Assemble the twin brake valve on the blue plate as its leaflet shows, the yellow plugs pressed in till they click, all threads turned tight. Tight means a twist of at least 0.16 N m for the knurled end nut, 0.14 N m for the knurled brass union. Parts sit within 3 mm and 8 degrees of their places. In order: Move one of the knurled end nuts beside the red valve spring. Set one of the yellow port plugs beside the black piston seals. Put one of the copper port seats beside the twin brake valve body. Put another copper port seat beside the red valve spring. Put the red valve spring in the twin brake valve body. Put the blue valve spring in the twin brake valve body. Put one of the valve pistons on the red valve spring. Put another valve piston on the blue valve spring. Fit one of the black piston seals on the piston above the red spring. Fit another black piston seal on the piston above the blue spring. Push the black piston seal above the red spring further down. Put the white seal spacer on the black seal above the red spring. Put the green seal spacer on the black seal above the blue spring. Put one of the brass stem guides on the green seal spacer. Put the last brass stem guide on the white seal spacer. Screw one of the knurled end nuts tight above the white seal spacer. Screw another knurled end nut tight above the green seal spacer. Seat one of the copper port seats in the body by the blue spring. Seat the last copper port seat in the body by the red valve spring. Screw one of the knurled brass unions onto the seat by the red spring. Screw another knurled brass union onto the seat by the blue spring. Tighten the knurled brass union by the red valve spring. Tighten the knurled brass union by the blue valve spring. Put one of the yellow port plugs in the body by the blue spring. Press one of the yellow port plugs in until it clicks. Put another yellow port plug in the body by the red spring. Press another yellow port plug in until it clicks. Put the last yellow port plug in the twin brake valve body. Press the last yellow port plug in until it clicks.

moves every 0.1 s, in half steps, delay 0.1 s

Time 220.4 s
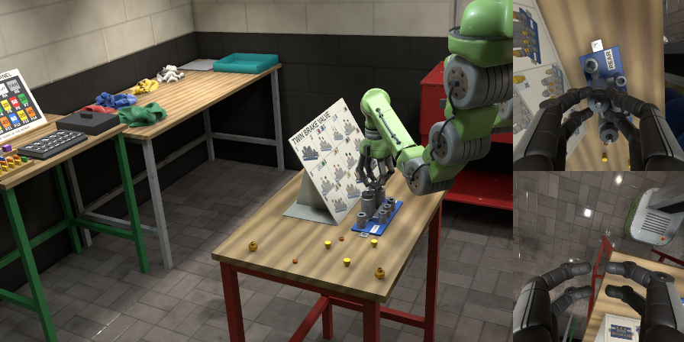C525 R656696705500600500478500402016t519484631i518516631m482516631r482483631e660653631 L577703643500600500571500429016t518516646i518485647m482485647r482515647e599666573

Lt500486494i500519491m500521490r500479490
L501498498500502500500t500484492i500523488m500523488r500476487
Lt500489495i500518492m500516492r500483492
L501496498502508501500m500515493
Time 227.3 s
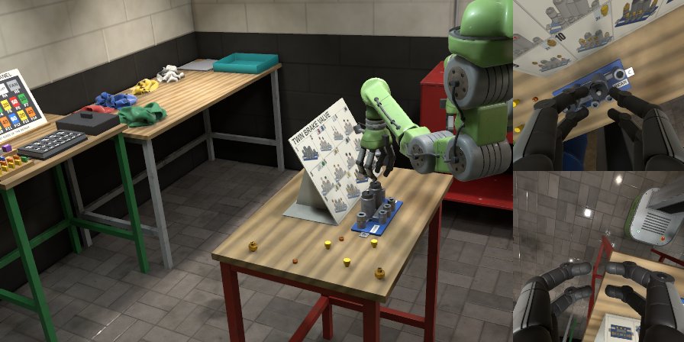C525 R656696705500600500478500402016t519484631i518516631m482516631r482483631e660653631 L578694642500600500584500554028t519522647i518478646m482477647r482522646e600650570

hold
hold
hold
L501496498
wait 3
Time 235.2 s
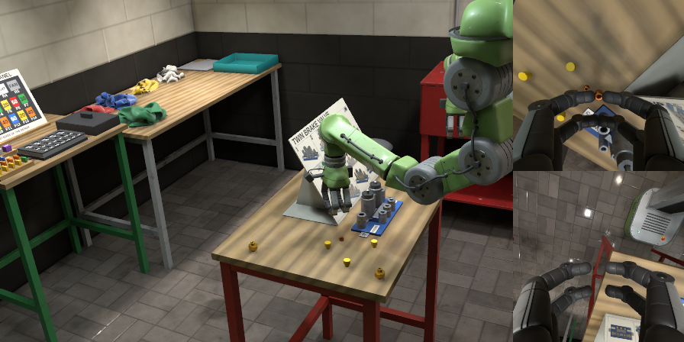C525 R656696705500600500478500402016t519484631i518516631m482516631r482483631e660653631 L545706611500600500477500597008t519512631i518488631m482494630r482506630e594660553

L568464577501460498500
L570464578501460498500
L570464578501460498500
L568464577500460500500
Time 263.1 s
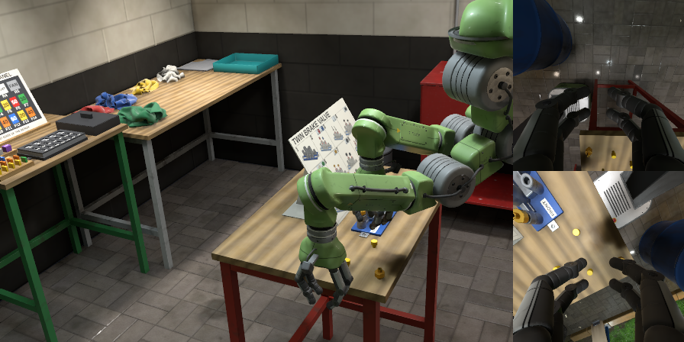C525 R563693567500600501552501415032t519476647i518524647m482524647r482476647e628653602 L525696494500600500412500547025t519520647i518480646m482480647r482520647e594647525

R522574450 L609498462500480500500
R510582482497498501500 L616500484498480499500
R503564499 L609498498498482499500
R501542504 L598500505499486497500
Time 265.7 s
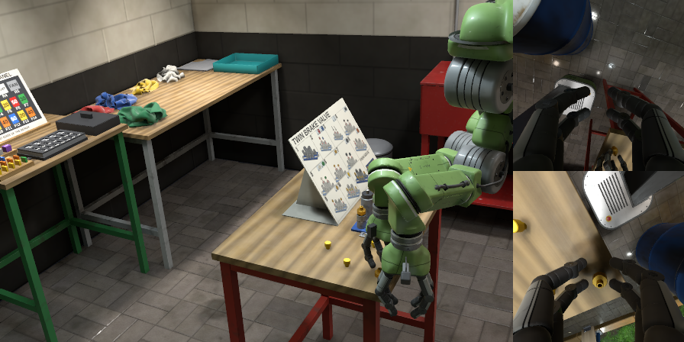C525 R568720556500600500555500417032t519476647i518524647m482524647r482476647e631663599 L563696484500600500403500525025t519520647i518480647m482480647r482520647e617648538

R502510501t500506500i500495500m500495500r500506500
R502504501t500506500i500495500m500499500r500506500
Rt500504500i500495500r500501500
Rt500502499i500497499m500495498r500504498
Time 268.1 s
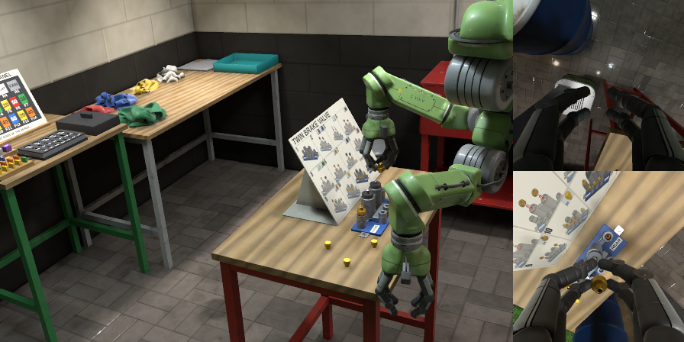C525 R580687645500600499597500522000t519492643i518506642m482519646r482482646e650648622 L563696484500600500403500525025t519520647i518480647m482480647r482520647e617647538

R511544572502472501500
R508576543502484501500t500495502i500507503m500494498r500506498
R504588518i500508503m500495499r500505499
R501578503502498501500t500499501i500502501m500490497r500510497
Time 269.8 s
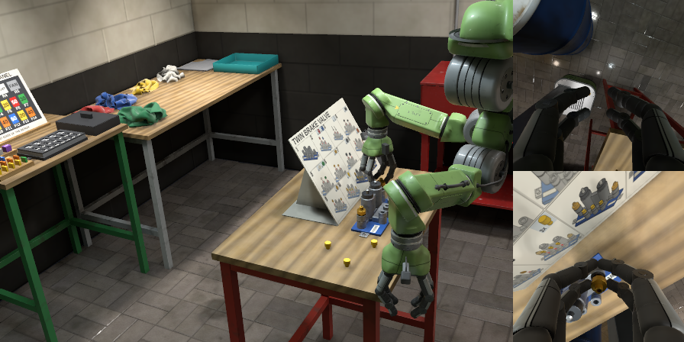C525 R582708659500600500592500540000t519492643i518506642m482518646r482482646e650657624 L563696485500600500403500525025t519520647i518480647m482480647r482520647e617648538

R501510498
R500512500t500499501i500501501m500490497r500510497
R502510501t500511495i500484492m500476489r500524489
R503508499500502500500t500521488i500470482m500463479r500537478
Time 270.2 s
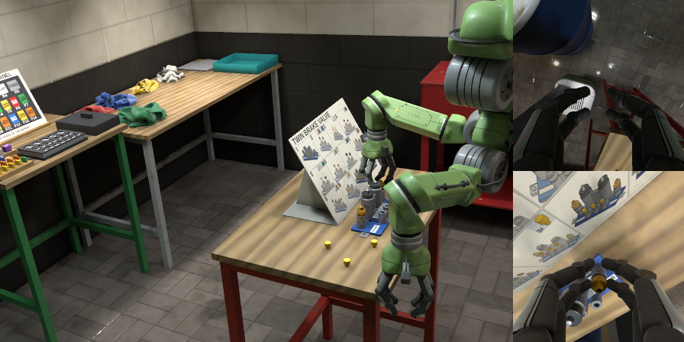C525 R582710659500600500592500540005t519489645i518510644m482519647r482482647e650658624 L563696485500600500403500525025t519520647i518480647m482480647r482520647e617648538

R502504501500508500500t500518489i500474483m500462477r500539477
R508500503500536500500t500511494i500485491m500469484r500531484
R516500503500578500500t500503498i500494497m500478491r500522491
R519500500500608500500t500497501i500504502m500488496r500512496
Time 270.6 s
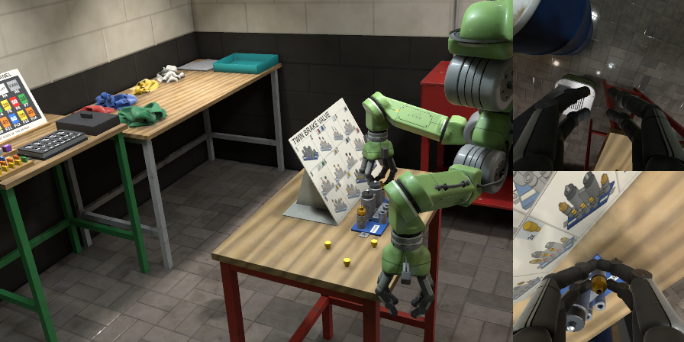C525 R583711659500600500598500521000t519494642i518504641m482518646r482483646e650659624 L563696484500600500403500525025t519520647i518480647m482480647r482520647e617648538

R520500497500620500500t500491503i500512504m500496499r500504499
R520500492500622500500i500511504
R517500489500620500500t499500500i500501500m500488496r500511496
R514500486500620500500t500503499i500497499m500489497r500511497
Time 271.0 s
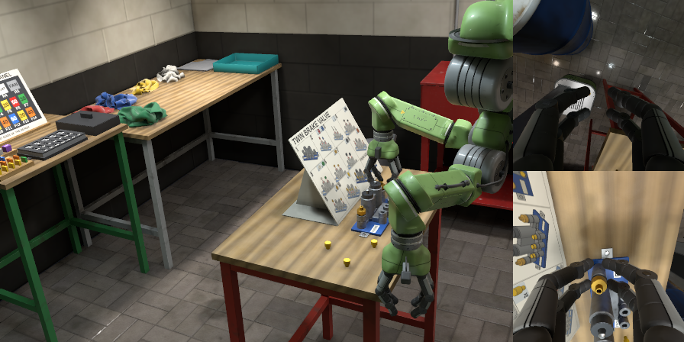C525 R587711658500600500578500438012t519485645i518514645m482519646r482482646e653663623 L563696485500600500403500525025t519520647i518480647m482480647r482520647e617648538

R510500484501620498500t500498500i500501500m500494498r500505498
R505500487501594498500t500491502i500509503m500501500r500498500
R503500492500546500500t500490502i500511503m500502500r500496500
R501500498500512500500m500502500
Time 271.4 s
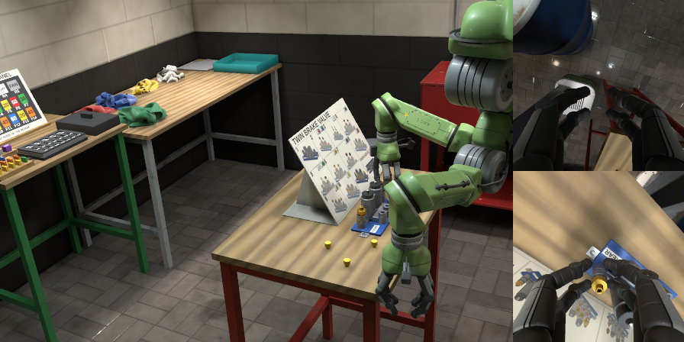C525 R588711655500600500516500401019t518482645i518516645m482520646r482481646e655667621 L563696484499600500403499525025t519520647i518480647m482480647r482520647e617648538

Rt500498500
Rt500500501i500501500
L486498497500498500500t500503500i500496500m500496500r500503500
L460500494500496500500e474514472
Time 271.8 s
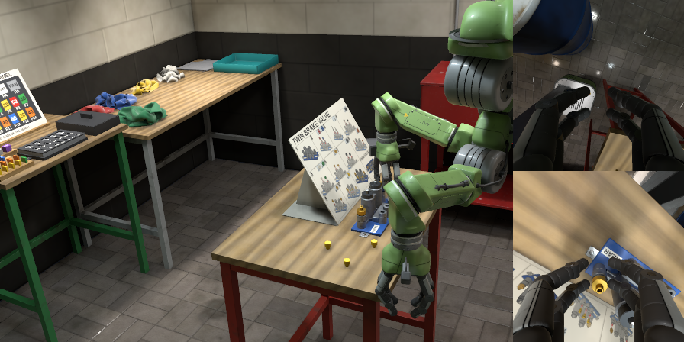C525 R588711655500600500514500401028t518478647i518522647m482522646r482478646e655667621 L563696484500600500403500525025t519521647i518480647m482480647r482521647e617648538

L429500490500494500500t500503500
L405502487500492500500m500499500
L389500497500492500500r500501500
L386502515500490500500
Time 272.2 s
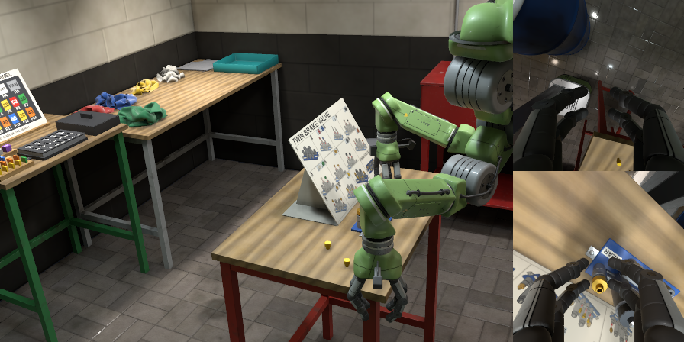C525 R588711655500600500514500401027t518478647i518522646m482522646r482478646e655667621 L546696483501600500402500520032t519524647i518476647m482476647r482523647e608650530

L398502542499488502500
L415500572499488504500
L435500594499488504500
L452500606501486503500
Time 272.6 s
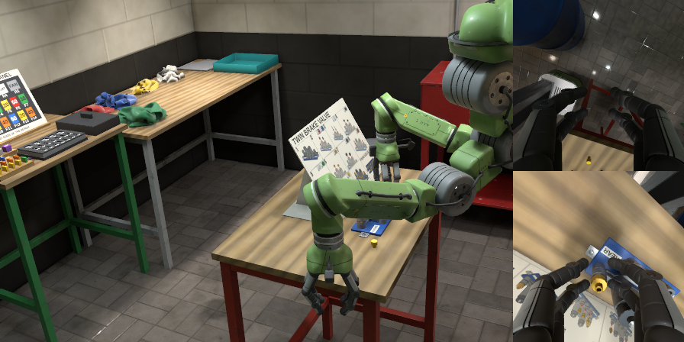C525 R588711655500600500514500401027t518478647i518522646m482522646r482478646e655667621 L525697494501600499401501512032t519524647i518476647m482476647r482524647e594651524

L465502611501486503500
L472502613501488503500
L480502616502488501500
L488504619502486501500
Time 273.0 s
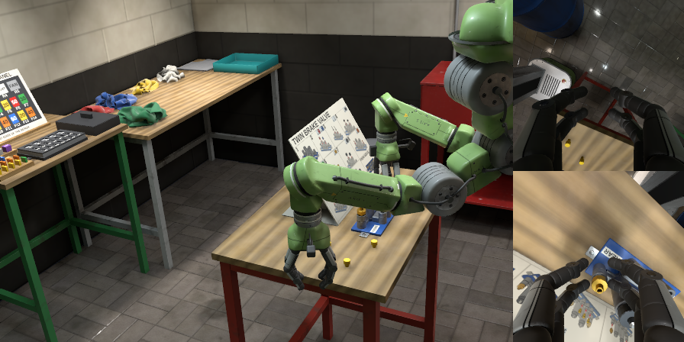C525 R588711655500600500514500401027t518478647i518522646m482522646r482478646e655667621 L517697518500600499400500502032t519524647i518476647m482476647r482524647e591653529

L496504618502486501500
L505502618502488501500
L514502617502488501500
L522502616502486501500
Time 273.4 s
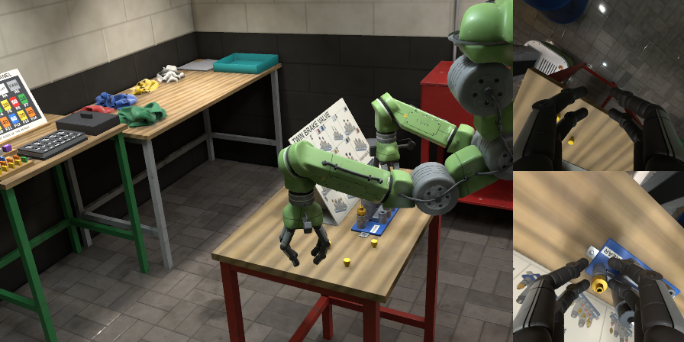C525 R588711655500600500514500401027t518478647i518522646m482522646r482478646e655667621 L517698543500600499400500493032t519524647i518476647m482476647r482524647e590656534

L529502614502486501500
L534502612502488501500
L540502608502488501500
L547502602502488501500
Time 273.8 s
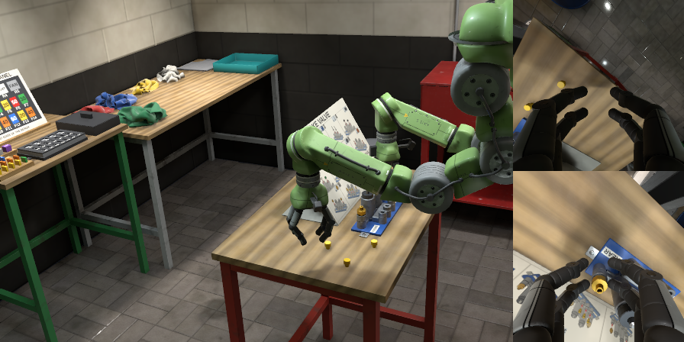C525 R588711655500600500514500401027t518478647i518522646m482522646r482478646e655667621 L523699568500600499401499483032t519524647i518476647m482476647r482524647e592658540

L552502593503488499500
L555502585503490499500e510502519
L560502583503490499500e513500517
L568502584503488499500e517500517
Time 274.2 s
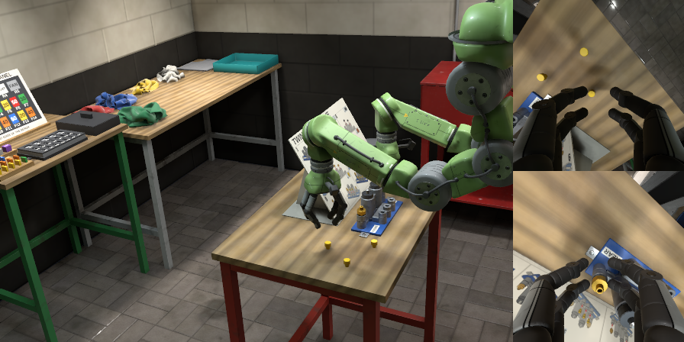C525 R588711655500600500514500401027t518478647i518522646m482522646r482478646e655667621 L534700588500600499403499475032t519524647i518476647m482476647r482524647e594660545

L574502579502488501500e517502517
L574502567502488501500e519502511
L565502549503490499500e517506506
L553500531503494499500
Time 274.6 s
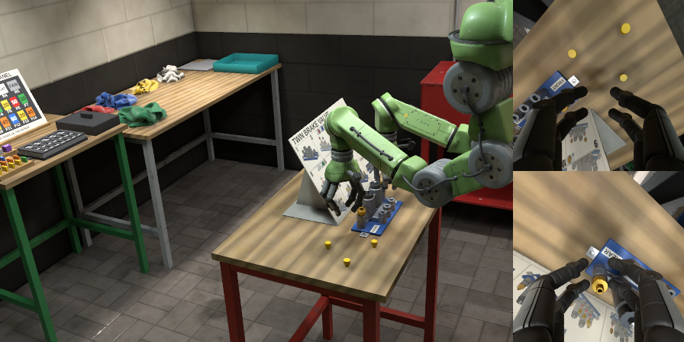C525 R588711655500600500514500401027t518478647i518522646m482522646r482478646e655667621 L549700603499600499406499466032t519524647i518476647m482476647r482524647e598660548

L550504526501494498500
L560512530501494498500
L556518528501494498500
L536522517
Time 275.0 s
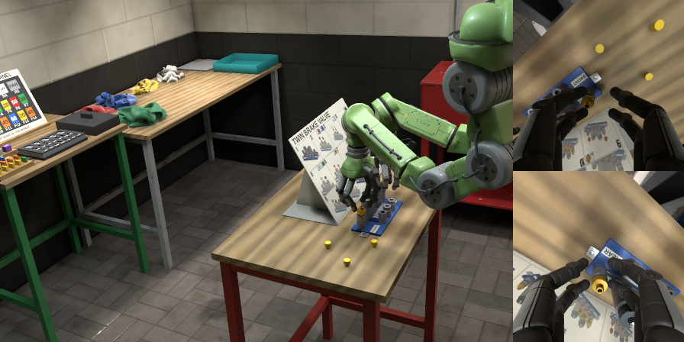C525 R588711655500600500514500401027t518478647i518522646m482522646r482478646e655667621 L561702610500600500408500462032t519524647i518476647m482476647r482524647e601662549

L517518506500498500500
hold
L501500498
hold
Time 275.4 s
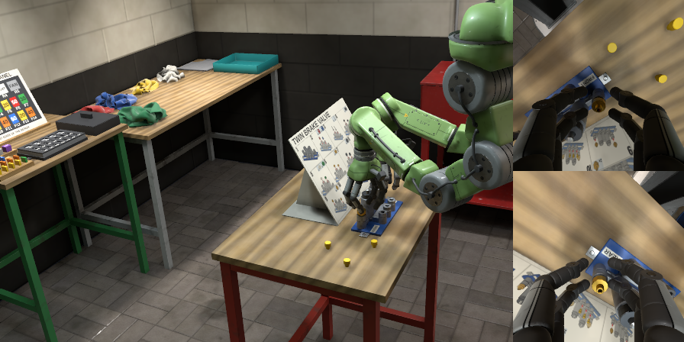C525 R588711655500600500514500401027t518478647i518522646m482522646r482478646e655667621 L564705612500600499408500460032t519524647i518476647m482476647r482524647e602664549

hold
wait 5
L501500496
hold
hold
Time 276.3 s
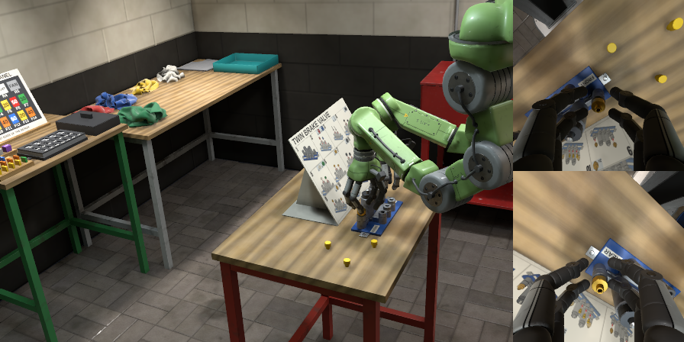C525 R588711655500600500514500401027t518478647i518522646m482522646r482478646e655667621 L564705611500600499408500460032t519524647i518476647m482476647r482524647e602664548

L501498498
hold
Rt500498499i500502500m500502500r500498500 L501502498
L500514500
Rt500498500i500502500 L500524500502500501500t500498500i500503500m500502500r500498500
L500524500t500494499i500508498m500509498r500491498
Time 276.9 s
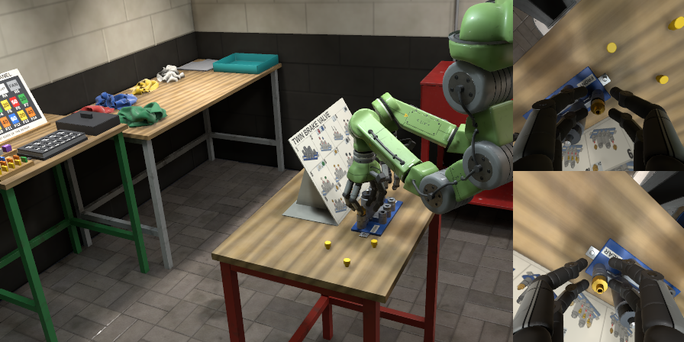C525 R588711655500600500514500401030t518477646i518523647m482524647r482477646e655667621 L564707611500600499408500460032t519524647i518476647m482476647r482524647e602665548

L501518498t500498500i500502500m500502500r500498500
L501508498500504500500t500495500i500504500m500501500r500496500
L499504497500518500500i500503501m500499501r500502501
L492500497500558500500t500495500r500501500
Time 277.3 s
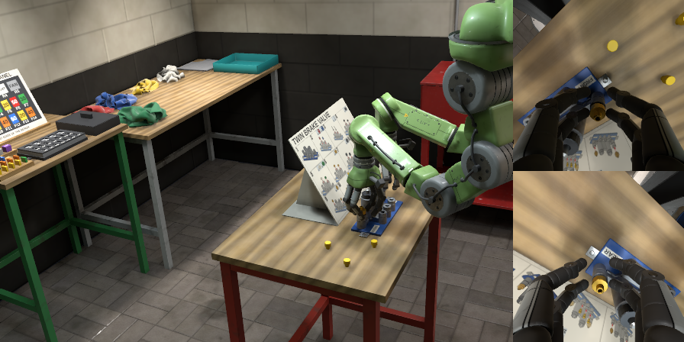C525 R588711655500600500514500401032t518476647i518524647m482524647r482476646e655667621 L564711612500600500407500463022t519519646i518481646m482479646r482520646e603667548

L487500495500596500500t500498499i500502499m500504499r500496499
L484498498500616500500t500487495i500519492m500521492r500478492
L484498503500620500500t500476488i500534481m500537481r500463481
L485498507500620500500t500472483i500539473m500546470r500455470
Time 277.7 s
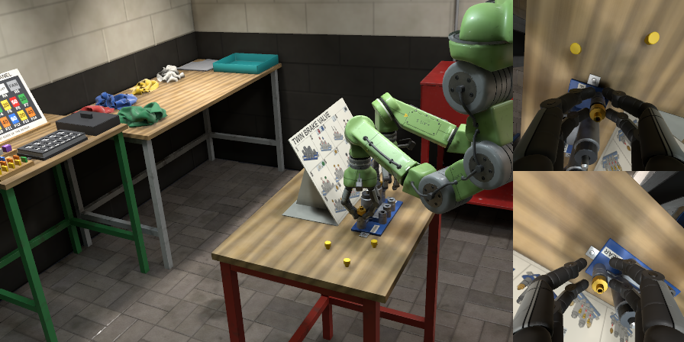C525 R588711655500600500514500401032t518476647i518524647m482524647r482476646e655667621 L561711612500600500405500532000t519508643i518493642m482481646r482517646e602664548

L488496511502620501500t500480487i500528480m500543473r500457473
L492496512502622501500t500488493i500518489m500534482r500467482
Rt500502500i500498500m500498500r500502500 L493496513502612501500t500504500i500497501m500514495r500487495
R501498498500496500500t500506498i500492498m500492498r500508498 L497496508502566501500t500516503i500481505m500499500r500503500
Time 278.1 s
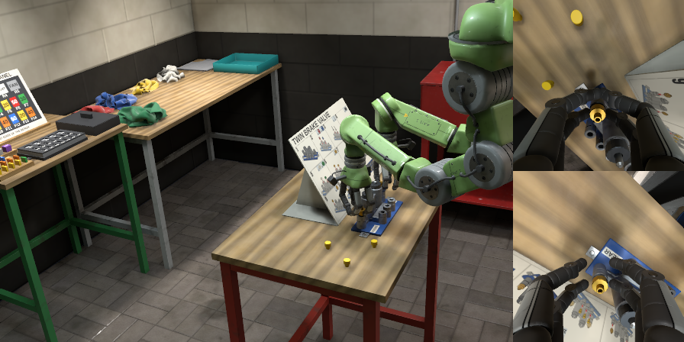C525 R588711655500600500514500401032t518476647i518524647m482524647r482476646e655667621 L558711614500600500466500594000t519507643i518497641m482482646r482517646e600660550

R500496500500484500500t500502500i500498500m500498500r500502500 L501496498501510503500t500516504i500479506m500497501r500505501
R498496506500444500500t500506499i500492498m500491498r500508498 L504498489500448500500i500484504m500497500
R493498513500402500500t500499501i500502501m500500501r500498501 L508500484500402500500t500504501i500494502r500503500
R491500514500384500500r500497501 L512500485500382500500m500499500r500501500
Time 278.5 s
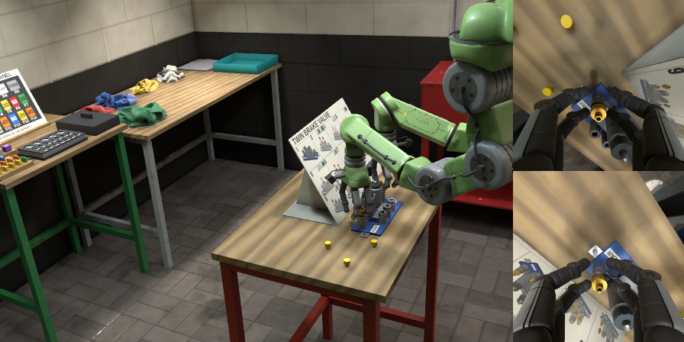C525 R588711656500600500542500409020t518482646i518517645m482520646r482482646e654666622 L558711614500600500458500591030t519523646i518478646m482479647r482521647e600660551

R489498513500380500500m500502500 L515500486500380500500t500499500
R486498510499380502500 L518500491500380500500i500501500r500499500
R483498505499380502500t500503500i500497500m500496500r500502500 L519500494500380500500i500503500m500503500r500497500
R484498498500380500500t500505500i500495500m500495500r500505500 L518498498501380498500t500496500i500505500m500505500r500495500
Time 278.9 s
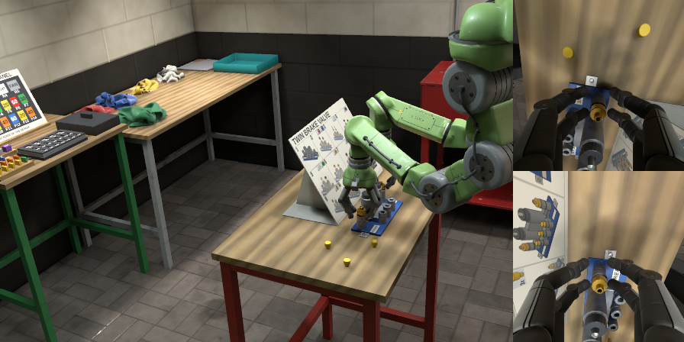C525 R585711659500600500597500476026t518479647i518521647m482522647r482479646e652662623 L561711612499600500403499524030t519523646i518477647m482478647r482522647e602664548

R485498495500388500500t500505500i500495500m500495500 L517498500501388498500t500495500i500506500m500505500r500495500
R492498497499434502500t500501500i500499500m500498499r500501500 L511500500500434500500t500495500i500506500m500501500r500498500
R501500498499490502500t500507497i500490496m500487495r500512496 L503500499500492500500t500495500m500500499r500500499
R510500501502552501500t500515493i500478490m500475489r500524489 L492500497500552500500t500497498i500506497m500508497r500492497
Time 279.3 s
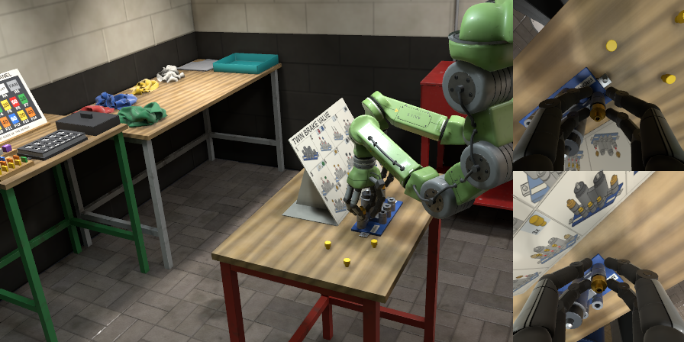C525 R582711659500600499593500537016t518484647i518516646m482519647r482481647e650659624 L564711612500600500407500463018t519517646i518484647m482480647r482519647e603668547

R516498502502598501500t500521489i500470483m500466482r500534482 L486500497498598499500t500489495i500519491m500523491r500478491
R520498498500618500500t500514492i500479488 L484498498500618500500t500481490i500530483m500535483r500466483
R519498494500622500500t500507497i500490495m500475489r500524489 L484498503500620500500t500476486i500533477m500543473r500458473e494476504
R517498489500620500500t500499500i500501500m500484494r500515494 L485498507500620500500t500483491i500522486m500539477r500461478e493476508
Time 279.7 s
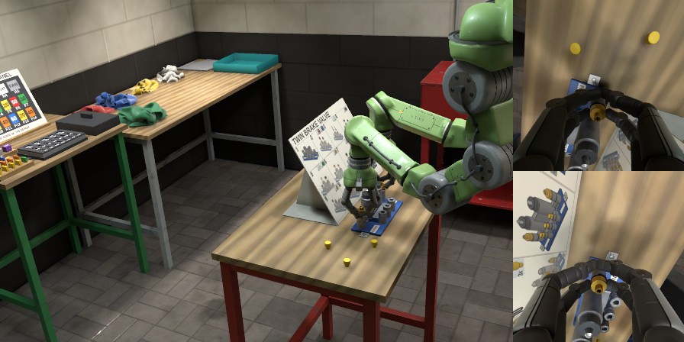C525 R585711659500600500595500468000t518493642i518504641m482518646r482483646e652662623 L561711612500600500405500533000t519508642i518498640m482482646r482517646e602665548

R514498486500620500500t500495501i500505502m500489496r500509496 L488498511502620501500t500488493i500516490m500535481r500466482e492480510
R510498484501620498500t500493502i500508503m500492498r500507498 L492496512502620501500t500495496i500507495m500527487r500474487e492482510
R506498483501612498500t500490503i500513504m500498499r500501499 L493496513501612503500t500506501i500491503m500510496r500491497e494482511
R503498491500566500500t500489503i500514504m500502500r500497501 L497498508502566501500t500515504i500479506m500498500r500503500
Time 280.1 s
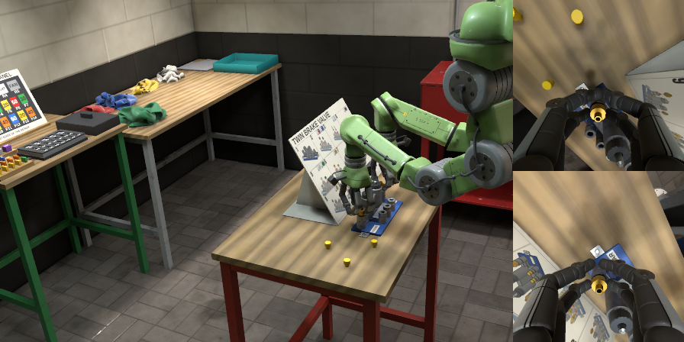C525 R588711656500600500535500406007t518487644i518510644m482519647r482482646e654666622 L558711614500600500465500594000t519509642i518498640m482482646r482517646e600660550

R501498498500510500500m500502500r500496501 L501498498500510500500t500514504i500479506m500496500r500504500
R495498507500448500500 L503498491500448500500m500497500r500504500
R493500513500402500500t500499500 L507500486500402500500i500495501
R491500514500382500500t500501500 L510500482500382500500t500500501r500501500
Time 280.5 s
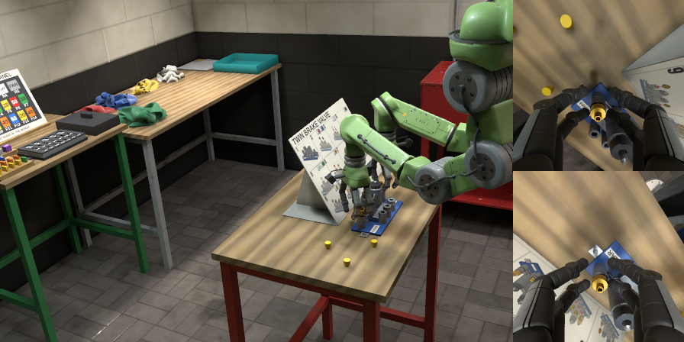C525 R588711656500600500542500409028t518478647i518521647m482522647r482479647e654666622 L558711614500600500458500591031t519523646i518477646m482478646r482522646e600660551

R490498511500380500500t500501500 L516500485500380500500t500499500
R487498508500380500500 L519500490500380500500i500501500r500499500
R484498503499380502500t500502500i500497500m500497500r500504500 L519498494500380500500t500498500m500502500r500498500
R484498498499380502500t500505500i500495500m500494500r500506500 L518498498500380500500t500496500i500504500m500505500r500496500
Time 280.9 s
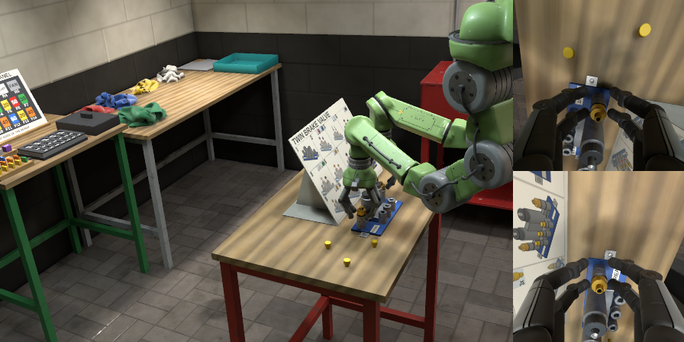C525 R585711659501600500597499476027t518479647i518522647m482522647r482478647e652662623 L561711611500600500403500524030t519523646i518477646m482478646r482522646e602664548

R484498497500388500500t500505500i500494500r500506500 L517500500500388500500t500496500i500504500r500496500
R491498497502434501500t500502500i500498499m500498499r500502499 L512500502500434500500t500495500i500504500m500499500r500496500
R501498498499492502500t500507497i500489495m500487495r500514494 L503500499500492500500t500496500i500504500m500499500r500501500
R511498500499552502500t500515493i500477489m500474488r500527487 L492498497501552498500t500497500i500504500r500501500
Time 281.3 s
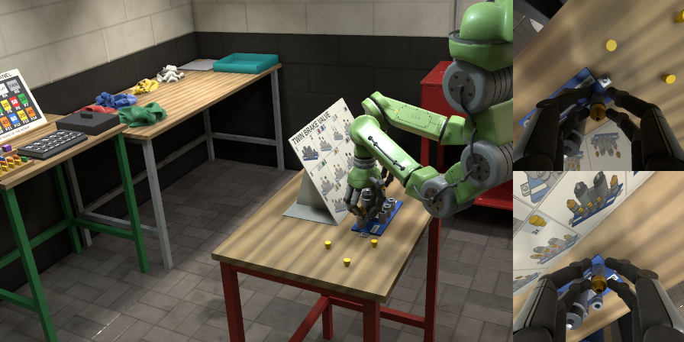C525 R582711658500600500593500537017t518484646i518516646m482519647r482481647e650659624 L564711612499600500407499464020t519517646i518481646m482479647r482519647e603667547

R516498502502598501500t500522488i500468482m500463479r500537479 L486498497499596497500t500497499i500505498m500508498r500493498
R520498498500618500500t500517490m500462478r500538477 L484498498500616500500t500486494i500520491m500525490r500476490
R519498494500620500500t500509495i500487493m500470485r500531484 L485500501501622503500t500476487i500533481m500538479r500463480
R517498489500620500500t500502499i500497499m500479491r500521491 L485500505501622503500t500477486i500532480m500542475r500459475
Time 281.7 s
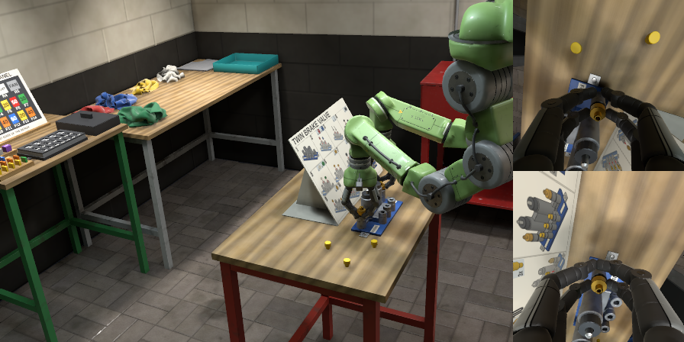C525 R585711659500600500595500467000t518493642i518503640m482518646r482483646e652662623 L561711612500600500405500532000t519507643i518495642m482481646r482517646e602665548

R514496486501620498500t500498500i500502501m500484494r500516494 L487498508500620500500t500484491i500522486m500539478r500462478
R510498484501620498500t500495501i500506502m500488496r500512496 L490498511500620500500t500492495i500513493m500530485r500470485
R508498484500612500500t500490503i500513505m500496499r500503499 L491498514500612500500t500506501i500495502m500512496r500488496
R504498489500566500500t500488504i500517505m500502500r500496500e505504498 L495498507502566501500t500516504i500481506m500498501r500502501
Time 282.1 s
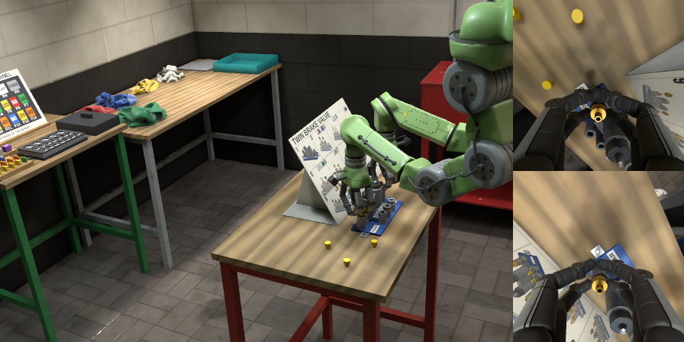C525 R588711656500600500535500406003t518488643i518507642m482519647r482483646e654666622 L558711614500600500465500594000t519507643i518496641m482482646r482517646e600661550

R499498497500510500500m500502500r500495500e500494500 L500498500502510501500t500516504i500480506m500496501r500504501
R495500507500448500500 L503500491499448502500t500510502r500504500
R493500513500402500500 L507500486500402500500i500494501m500497500r500503500
R493498514500384500500 L510498482500382500500i500499500m500499500r500501500
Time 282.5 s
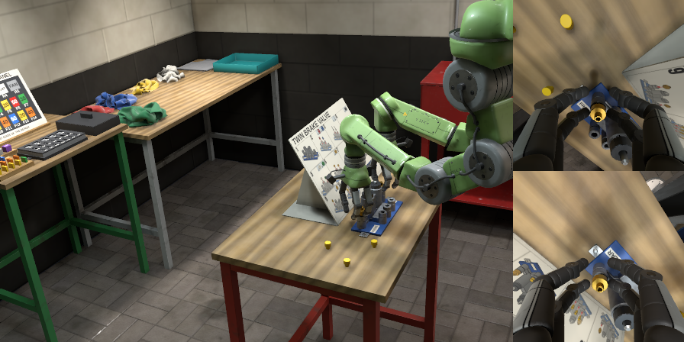C525 R588711656500600500542500409028t518478647i518521646m482522647r482478647e654666622 L558711614500600500458500591030t519523646i518478647m482479647r482521647e600660551

R490498511500380500500 L515498486500380500500
R487500506500380500500t500501500 L519500490500380500500t500499501
R484498503500380500500t500503500i500498500r500503500 L519500494500380500500i500502500m500504500r500497500
R483498500500378500500t500505500i500495500r500505500 L518498498500380500500t500496500i500505500m500506500r500494500
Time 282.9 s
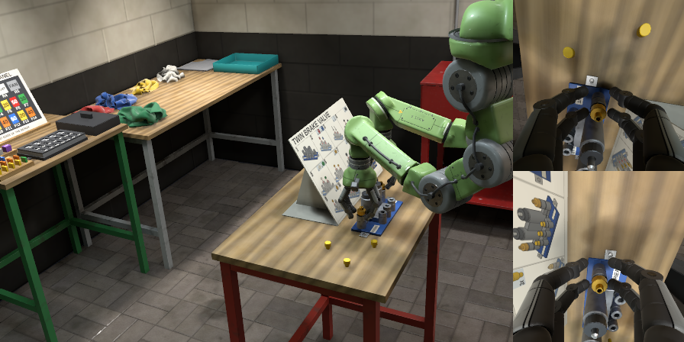C525 R585711659501600500597499475028t518478647i518522646m482522647r482478647e652662623 L561711611500600500403500524030t519523647i518477647m482478647r482522647e602664548

R484498497499388502500t500505500r500505500 L517498500500388500500t500494500i500505500m500506500
R492498497499434502500t500505500i500495500r500505500 L511500500500434500500i500505500m500501499r500495500
R501500498500492500500t500503498i500496498m500494498r500505498 L503500499500490500500i500502500m500503499r500498499
R511500500502554501500t500513494i500482492m500478492r500521491 L494500498498552499500t500493497i500511496m500516494r500487495
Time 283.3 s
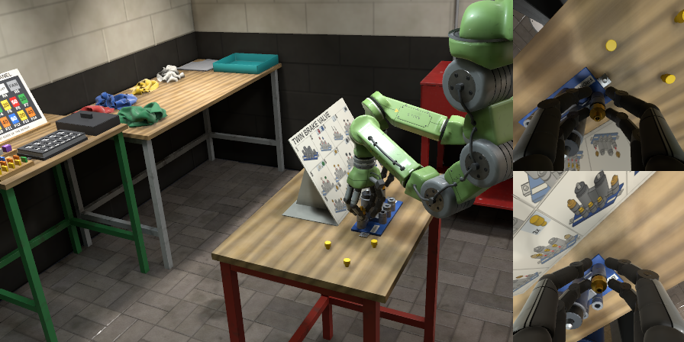C525 R582711659500600500593500537016t518485647i518516646m482522647r482481647e650659624 L564711612499600500407499463019t519517647i518483647m482479647r482518647e603667547

R519498500502598501500t500521489i500470483m500466483r500534482 L486500497498598499500t500485493i500523489m500529488r500474488
R520498498500616500500t500524486i500467478m500459475r500541474 L483498500500618500500t500479489i500531483m500537480r500465481
R519498494500620500500t500515491i500478486m500464479r500537478 L484498503500620500500t500486492i500520488m500535481r500466482
R517498489500620500500t500508496i500488494m500472487r500529486 L485498505500620500500t500495497i500508496m500527488r500474488
